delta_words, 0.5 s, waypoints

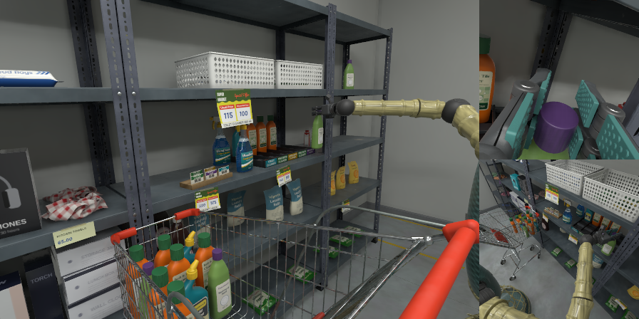R 455 65 1619, -37 8 93, 93 0 37, 28. Base. Camera 709, -1 21 98, 100 4 0

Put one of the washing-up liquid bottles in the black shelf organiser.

R left 117 up 4 away 147 tipaway 1 close 28 B500500500
